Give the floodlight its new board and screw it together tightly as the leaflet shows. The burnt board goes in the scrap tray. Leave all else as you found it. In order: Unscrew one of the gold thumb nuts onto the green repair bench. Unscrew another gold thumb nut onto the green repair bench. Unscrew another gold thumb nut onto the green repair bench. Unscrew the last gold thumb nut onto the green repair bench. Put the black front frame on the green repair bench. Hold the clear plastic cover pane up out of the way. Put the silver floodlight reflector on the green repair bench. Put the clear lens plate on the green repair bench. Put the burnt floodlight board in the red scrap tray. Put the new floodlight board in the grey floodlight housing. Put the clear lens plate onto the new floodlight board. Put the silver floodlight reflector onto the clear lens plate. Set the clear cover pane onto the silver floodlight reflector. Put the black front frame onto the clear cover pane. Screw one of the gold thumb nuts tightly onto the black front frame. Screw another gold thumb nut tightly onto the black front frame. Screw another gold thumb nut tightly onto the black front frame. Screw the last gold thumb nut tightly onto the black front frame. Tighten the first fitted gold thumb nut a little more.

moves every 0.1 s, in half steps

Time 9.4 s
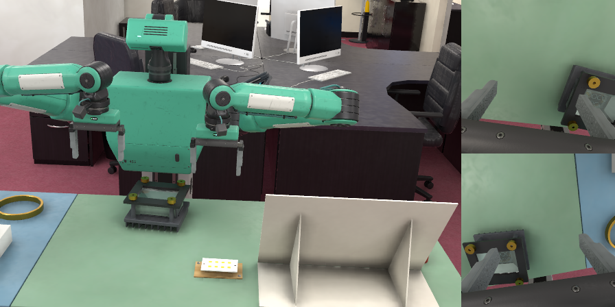C521 R419644611500600500400500506110e333604641 L498654618500600500400500505110e583613651

R498498502 L498498502
R498496502 L498496502
R500488502e502492498 L500488502e498492498
R500478502e502482498 L500478502e500480498
R500470504e500472498 L498468504e500470498
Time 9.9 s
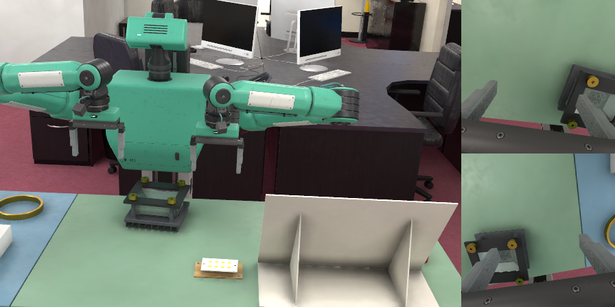C521 R419642611500600500400500506110e333602641 L498652618500600500400500505110e583611651

R498462504e500466498 L498462504e498464498
R498454502e502460500 L498454502e498460498
R498448502e502458500 L498448502e496458498
R498454502e502462498 L500454502e498462496
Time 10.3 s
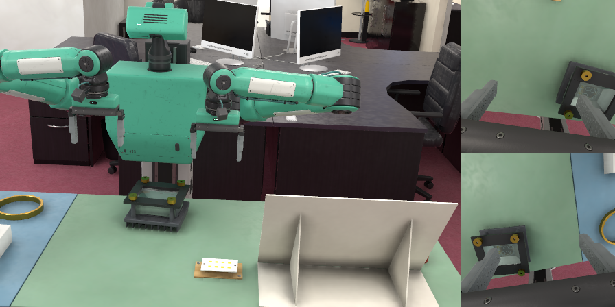C521 R419632611500600500400500506110e333593642 L498642618500600500400500505110e582602651

R500456502e502462498 L500456502e498460496
R500460502e502462498 L500460502e498462498
R498462502e500464498 L498462502e498462498
R498460504e500464498 L498460502e498462496
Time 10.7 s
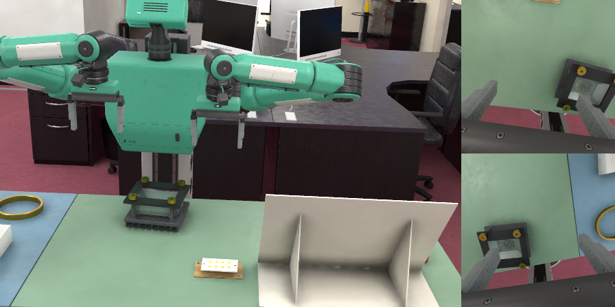C521 R419624611500600500400500506110e333584642 L498634618500600500400500505110e583594651

R498456504e502462498 L498456502e498460496
R498458502e502462498 L498458502e498460498
R500460502e502462498 L500460504e498462498
R500462502e502464498 L500460504e500464498
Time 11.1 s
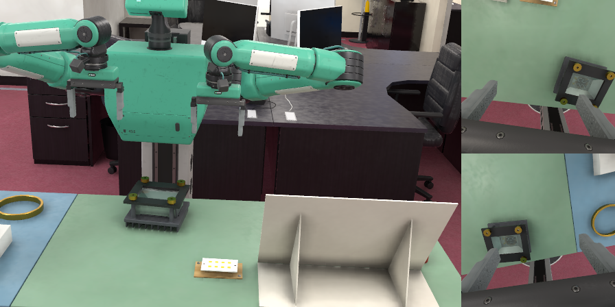C521 R419615611500600500400500506110e333576642 L498626618500600500400500505110e583585651

R498462502e500464498 L498460502e498462496
R498458502e500462498 L498458502e498460496
R498454504e502460498 L498456502e498458496
R500454504e502460498 L498454502e498458498
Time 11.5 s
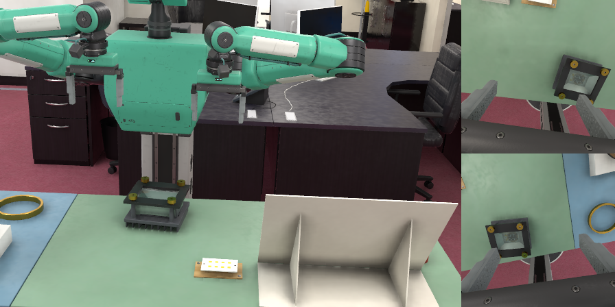C521 R419605611500600500400500506110e333567641 L498616618500600500400500505110e583576651

R500460504e502462498 L500458502e498462498
R498460502e500464498 L500460502e498462498
R498460502e500464498 L498460502e498462496
R498462502e500462498 L498460504e498462496
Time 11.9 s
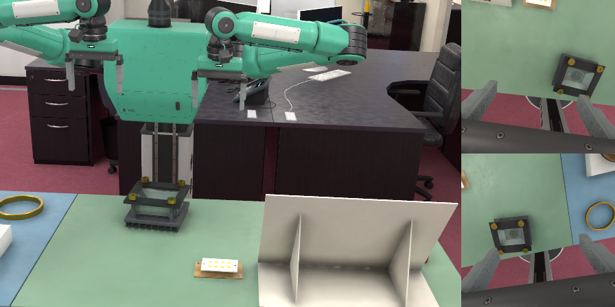C521 R419597611500600500400500506110e333558641 L498607618500600500400500505110e582568651

R498458502e502460498 L498458504e498460498
R498458502e502462498 L498458502e498460498
R500460504e502464498 L498460502e498462496
R500460504e502464498 L500460502e498462496
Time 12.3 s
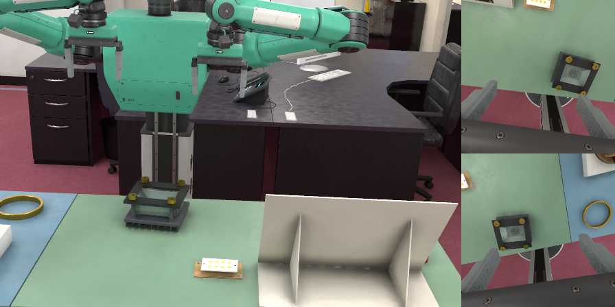C521 R419588611500600500400500506110e333550642 L498599618500600500400500505110e582559651

R498464502e500466498 L500464504e500464498
R498474502e500470496 L498474504e500468496
R498484502e500482496 L498484502e500480496
hold
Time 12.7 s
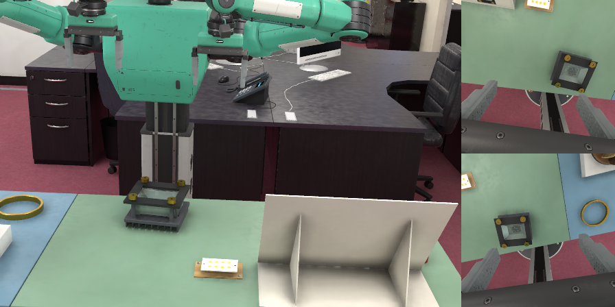C521 R419583611500600500400500506110e333543641 L498593618500600500400500506110e583552651

hold
hold
L498496504
hold
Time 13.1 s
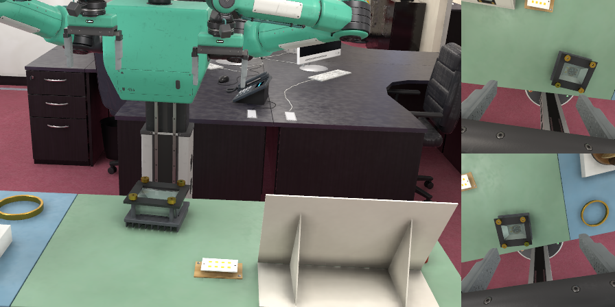C521 R419583611500600500400500506110e333543641 L498593618500600500400500505110e583552651

B499501499
B491507497
R500498504 B480517492
B470527488
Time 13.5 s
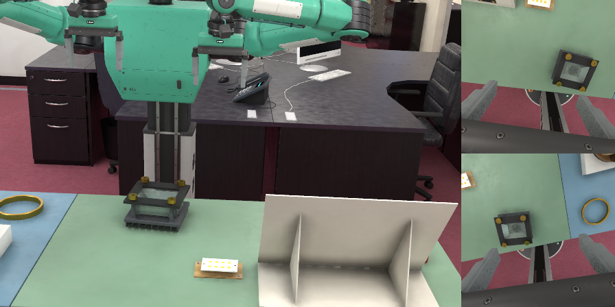C521 R420583614500600501400500507110e335543647 L499593620500600500400500507110e585552653

B463533485
B460535485
B462533485
B470527488
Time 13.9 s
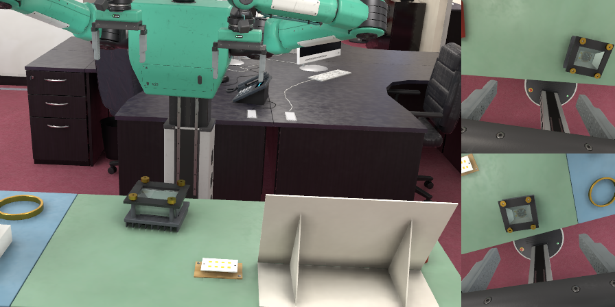C521 R431582631500600500401500511110e347543667 L510592634500600499401500510110e597552662

B480518492
hold
hold
hold
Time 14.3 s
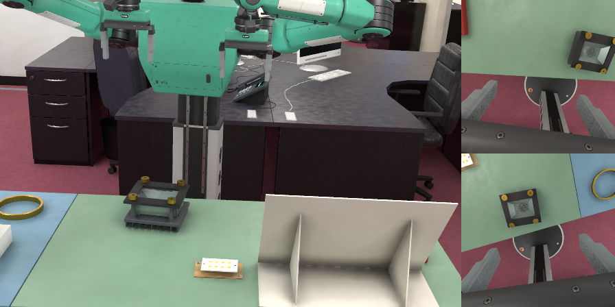C521 R435583637500600500401500513110e351543673 L514593638500600500401500512110e600552664

hold
hold
hold
hold
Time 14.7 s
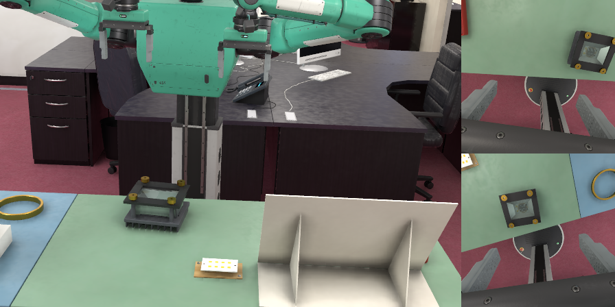C521 R435582637500600500401500513110e351543673 L514593638500600500401500512110e601552665

hold
hold
hold
hold
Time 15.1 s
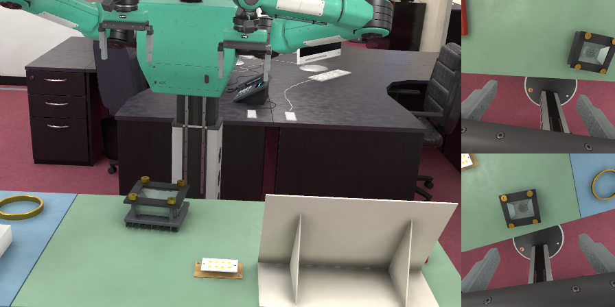C521 R434583636500600501401500513110e351543673 L514593638500600500401500512110e601552665

R503500506
R506508503499502496500
R512518498501504492500
R516526496502506488500
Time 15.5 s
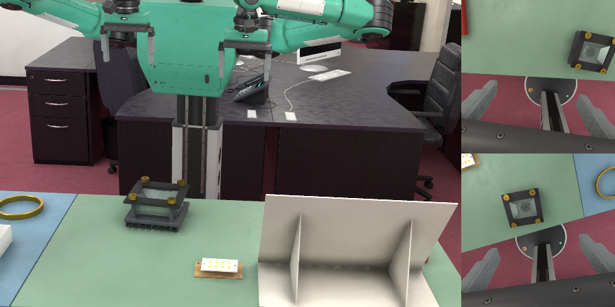C521 R436585637503600501401503514110e351545672 L514593638500600500401500512110e601552665

R522536497504510483500
R530544498503512479500e493534491
R536550499505514477500e493538491
R542554500506518473500e491544491
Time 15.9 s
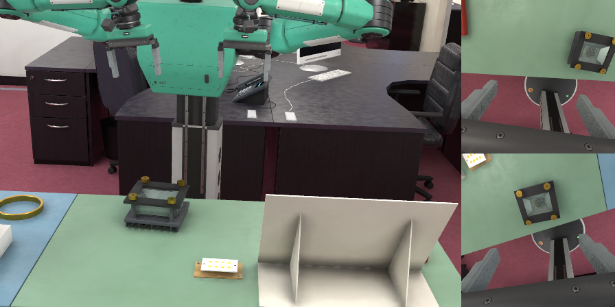C521 R442593635515599503403514521110e349551670 L514593638500600500401500512110e601552665

R549562502508520469500
R553564505512522466500
R556564509515526464500
R560562510517530459500e486568498
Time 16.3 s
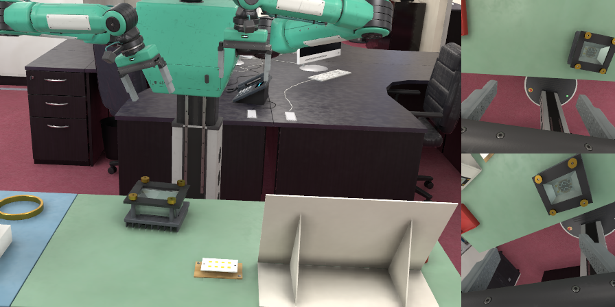C521 R453606635538592506413533538110e347565668 L514593638500600500401500512110e601552665

R562562514518532457500
R561558516522534455500
R559552520528536452500
R557546521532538451500e486588514
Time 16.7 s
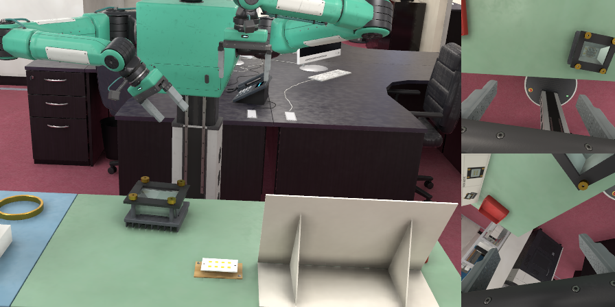C521 R468621638570572507443549567110e343582669 L514593638500600500401500512110e601552665

R553542521534540451500e485588520
R546534524537542449500e485588526
R538528525541544448500e486590532
R529522522545544445500e487592538
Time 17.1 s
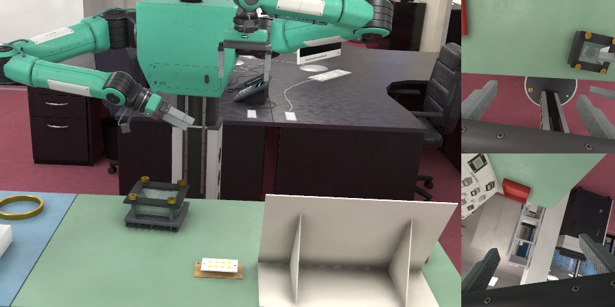C521 R478629643591541497485539591110e340599674 L514593638500600500401500512110e601552665

R519518520545544445500e490594544
R504516518547544447500
R492512519549542445500
R482512519547542445500e493594566
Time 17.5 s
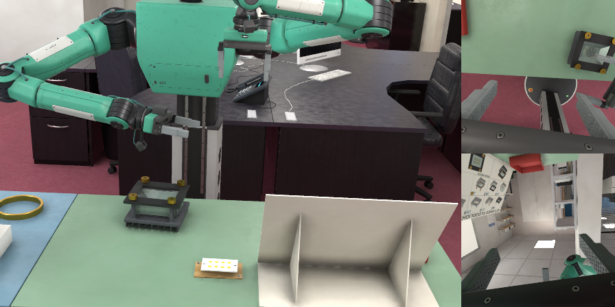C521 R479633646597507475525501597110e338616684 L514593638500600500401500512110e601552665

R470512518547544443500e495586567
R460512519547544443500e497572565
R448516521543542446500e497564565
R438520522541542448500e497556567
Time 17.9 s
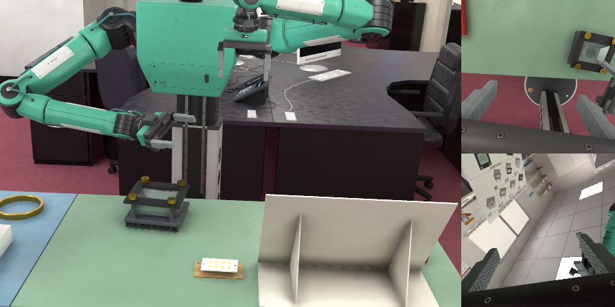C521 R472636649584487447544460580110e336632698 L514593638500600500401500512110e601552665

R432522523539540448500e497548567
R427524528535540449500e499542565
R422526533534542451500e498538563
R420528537530540456500e500534563
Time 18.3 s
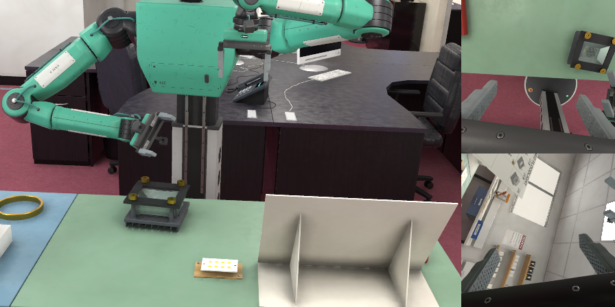C521 R455642655553480417540420545110e335641713 L514593638500600500401500512110e601552665

R423528541527538458500e500528559
R423528545525538462500e502522556
R428526546521536465500e501518550
R434526547518534469500e502516546
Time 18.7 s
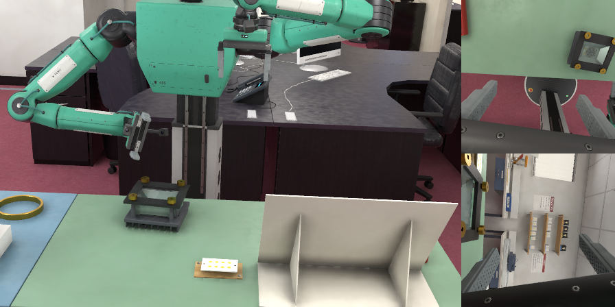C521 R438649664523487404523405519110e334646726 L514593638500600500401500512110e601552665

R439522544515532474500e502514542
R445518544513528476500e501510538
R451516541511526480500e500506532
R458514536508522485500e501506526
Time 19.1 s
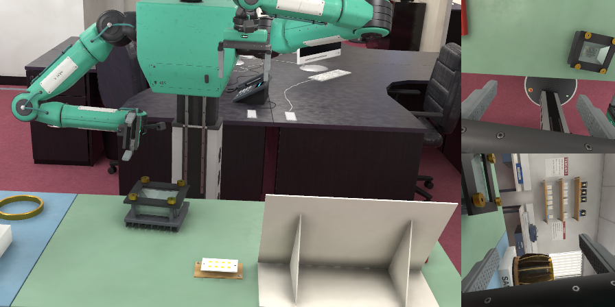C521 R426653673500495400508400505110e334648734 L514593638500600500401500512110e601552665

R468510531506518487500e501504522
R475508526505514489500e502504516
R482504519503510494500
R491502509502506498500
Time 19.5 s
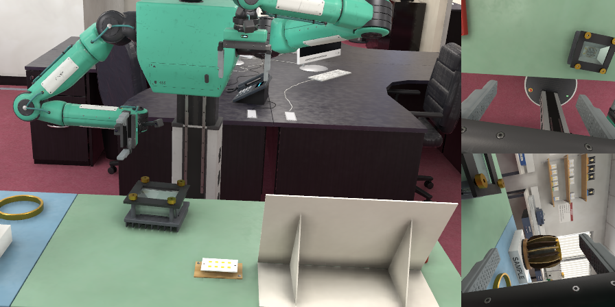C521 R420655678490500401501400500110e334648739 L514593638500600500401500512110e601552665

hold
R500500502
hold
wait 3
R501496504
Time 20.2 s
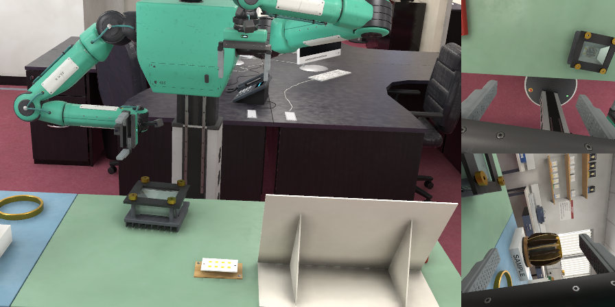C521 R420656678488500401500400500110e334649739 L514593638500600500401500512110e601552665

hold
hold
L498502502500504500460
L487522506500518500460
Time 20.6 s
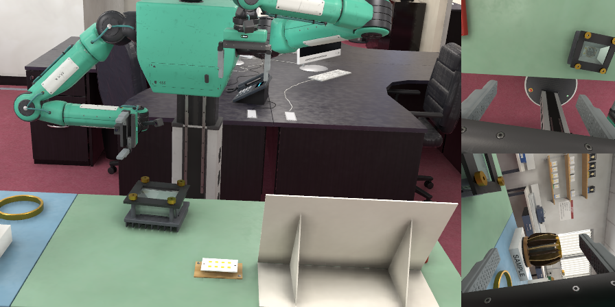C521 R420655679488500401500400500110e334649739 L514593638500600500401500513110e601552665

L473544508500536500460
L459566510500544500460
L449582513500544500474e466526460
L446590515500544500500e460528457
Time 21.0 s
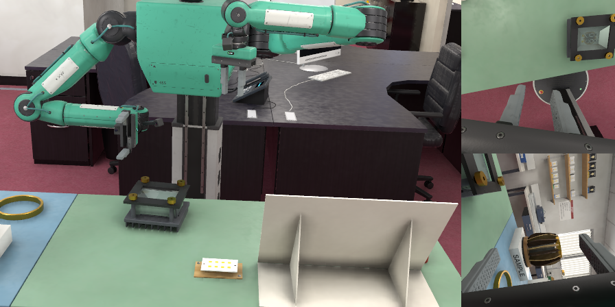C521 R420655679488500401500400500110e334649739 L506607639500600500409500542036e595557658

L445586513500544502500e458534457
L446588515500546502500e452540456
L447588513498544500500e448542457
L445588513498544500500e444544457
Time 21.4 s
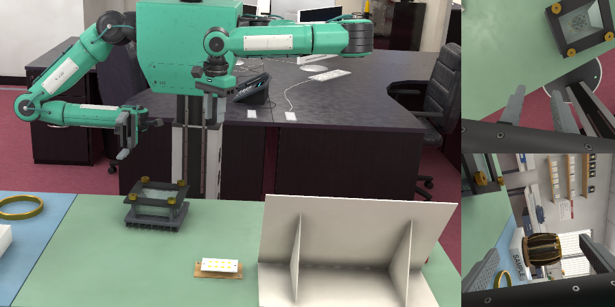C521 R420655679488500401500400500110e334649739 L494626642500600500428500570036e585565648

L445588513500544502500e442546461
L448588515500544502500e441544466
L447588513498544502500
L447586513498544502500
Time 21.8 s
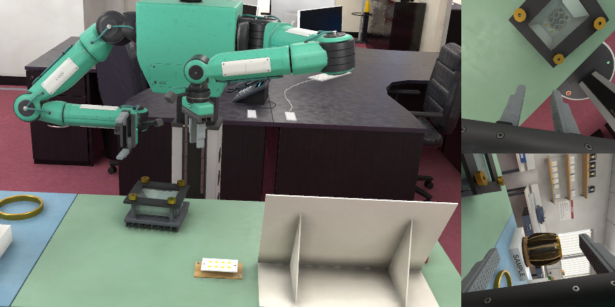C521 R420655679488500401500400500110e334649739 L482646644500600500455500589036e572575640

L449582513500544500500
L459566510500544500500
L471548508498542502500
L487524506498526502500
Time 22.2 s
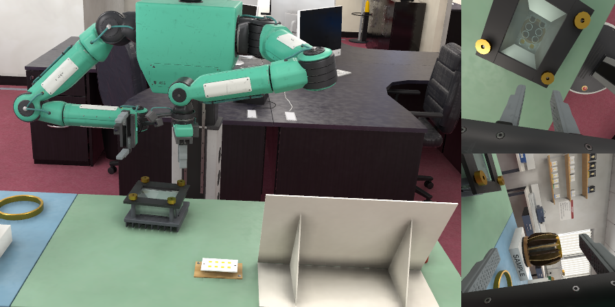C521 R419655679488500401500400500110e334649739 L473661645500600500486500599036e561584636

hold
hold
hold
hold
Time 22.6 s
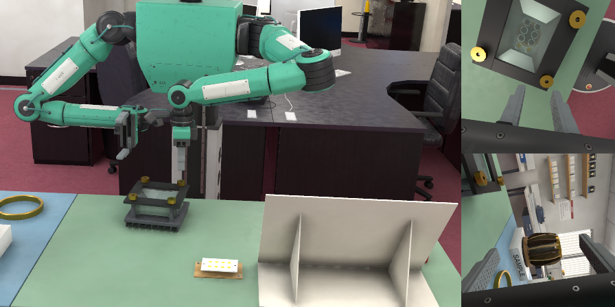C521 R420655679488500401500400500110e334649739 L472662645500600500490500600036e560584635

hold
L503496504
hold
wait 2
L502518512
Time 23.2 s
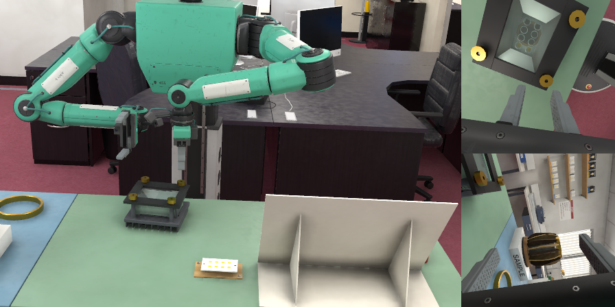C521 R420655679488500401500400500110e334649739 L472662646500600500490500600036e561584636

L503538522
L503556522
L502562516
L501552510
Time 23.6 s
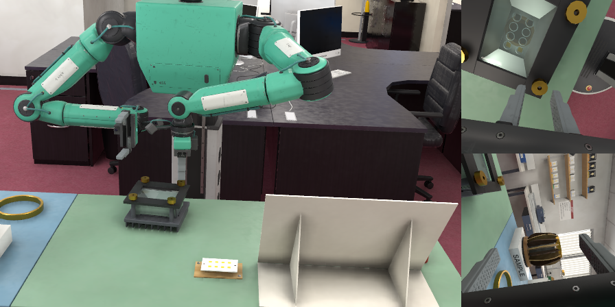C521 R420655679488500401500400500110e334649739 L472673649500600500490500600036e559591636

L501534504500500500464
L500516502
hold
hold
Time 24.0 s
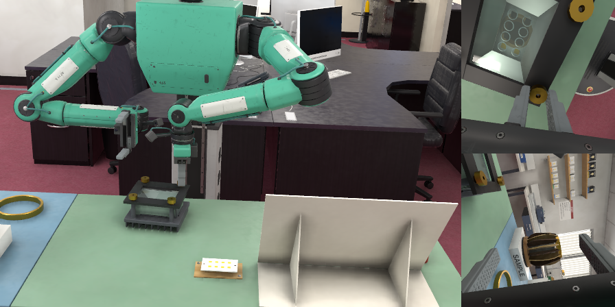C521 R420655679488500401500400500110e334649739 L472677650500600500490500600024e558594636

L502504502500492500500
L502504502500452500500
L500504502500406500500
L500504502502384500500e507528507
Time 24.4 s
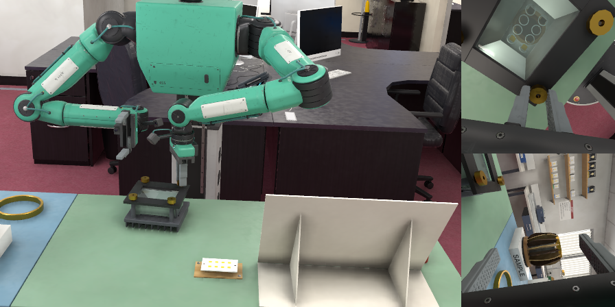C521 R420655679488500401500400500110e334649739 L472677650500600500457500590023e559596636

L500504502502378500500
L500504502502378500500
L500504502500378500500
L500504502500380500500
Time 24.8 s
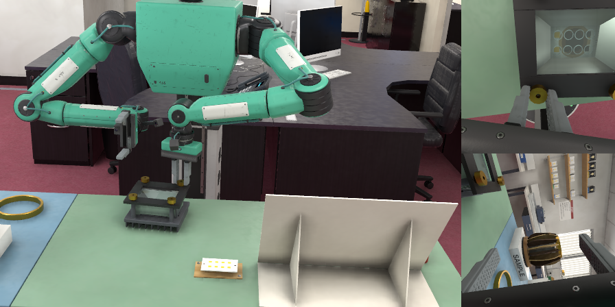C521 R420655679488500401500400500110e334649739 L472677650500600500402500522023e561603638

L500504502500380500500
L500504502500378500500
L500504502502380500500
L500504502502380500500
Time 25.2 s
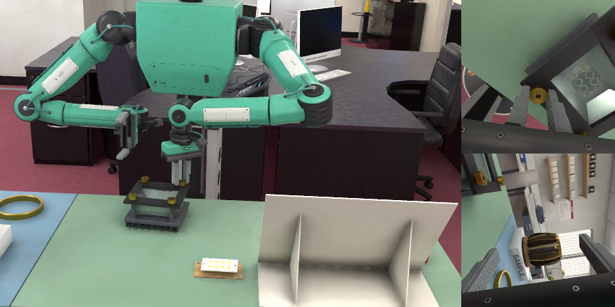C521 R420655679488500401500400500110e334649739 L472677650500600500415500447023e563611641

L500504502500378500500
L500504502500378500500
L500502502502380500500e504534516
L500502502502380500500
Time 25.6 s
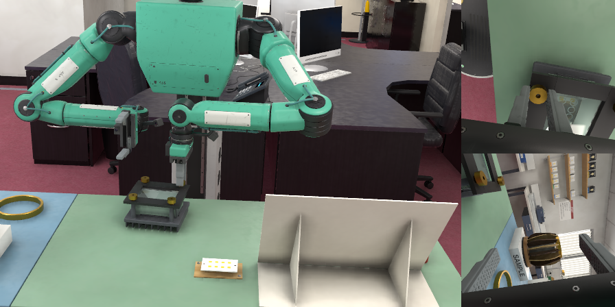C521 R420655679488500401500400500110e334648739 L472677649500600500499500400023e564618644

L500502502502378500500
L501502504502378500500
L501502504502378500500
L501502504502378500500
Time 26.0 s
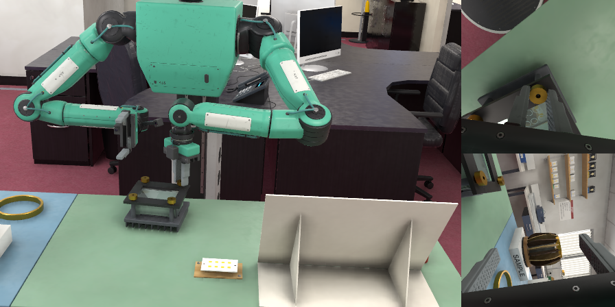C521 R420655679488500401500400500110e334648739 L472677649500600499578499437023e564627649

L501502504502378500500
L501502504502378500500
L499502504502380500500
L499502504502380500500e495532521
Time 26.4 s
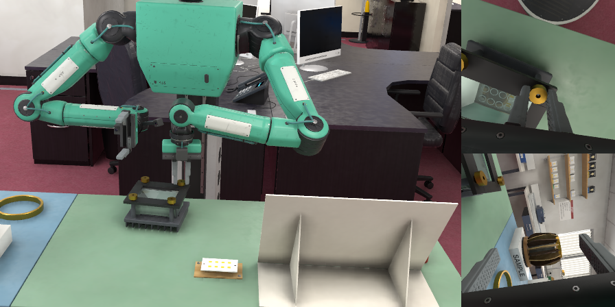C521 R420655679488500401500400500110e334648739 L473677649501600499599499510023e563637655

L499502504502380500500e495516511
L499502504502380500500
L499502504502386500500
L499502504502428500500
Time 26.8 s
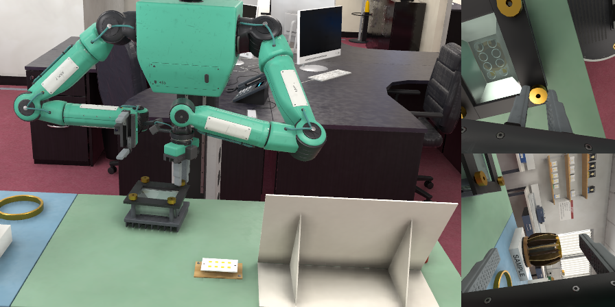C521 R420655679488500401500400500110e334648739 L473677649501600500546500589023e561642659

L499502504502474500500
hold
hold
L498502502500550502510
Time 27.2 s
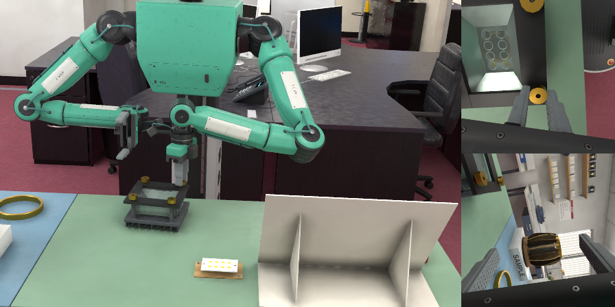C521 R420655679488500401500400500110e334648739 L473677649501600500536500593023e561644660

L498502502500600502508
L500500502500618500500
L500498502500620500500
L502498502500620500500
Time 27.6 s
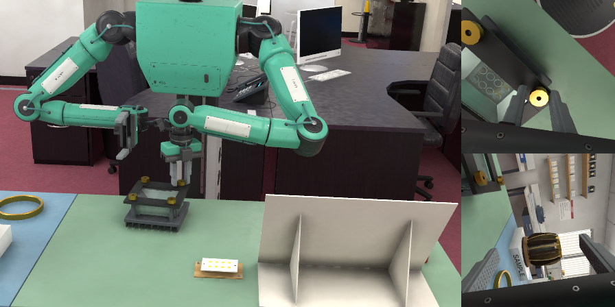C521 R419655679488500401500400500110e334648739 L472678649500600500588500548031e563635653

L502498502500618502500
L502498502500618502500
L502498502498620502500e502452473
L502498502498620500500
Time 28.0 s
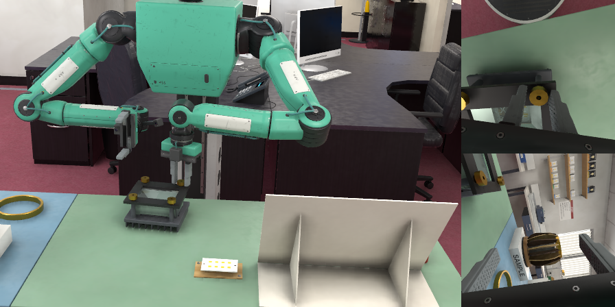C521 R420655679488500401500400500110e334649739 L472678650500600500588500452031e564625648

L502498502500620500500
L500498502500620502500
L502498502500618502500
L502498502500618500500
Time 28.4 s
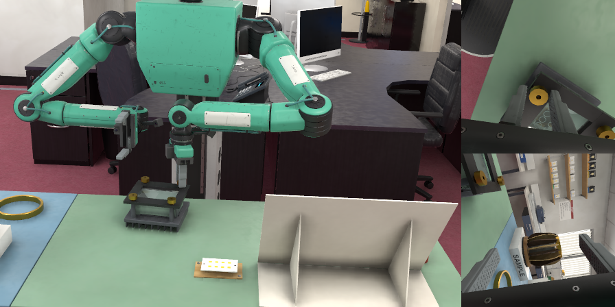C521 R420655679488500401500400500110e334649739 L472678650500600500517500401031e564617644

L502498502500618500500
L500498502500620502500
L500498502500618502500
L502498502498620500500
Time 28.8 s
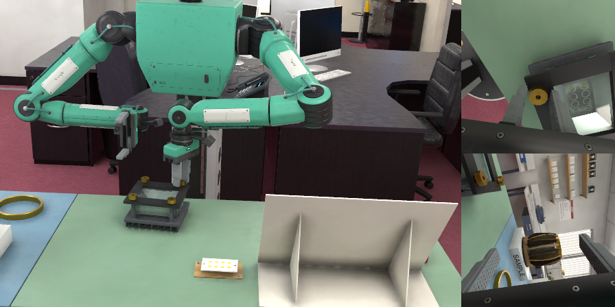C521 R420655679488500401500400500110e334649739 L472677650500600500434500425031e563609641

L502498502498620500500e492458485
L500498502500620500500
L500498502500620500500
L502500502500620500500
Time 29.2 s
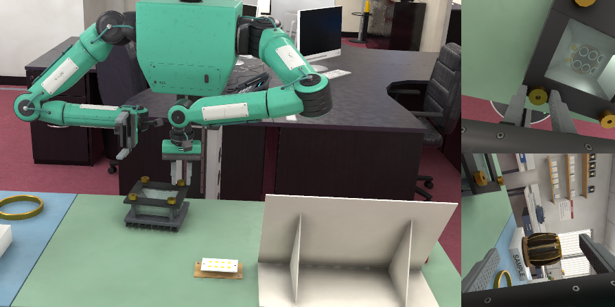C521 R420655679488500401500400500110e334649739 L472677649500600500400500493031e561601638

L502498502500620500500
L502498502500620500500
L502498502500612500469
L502498502500570500500
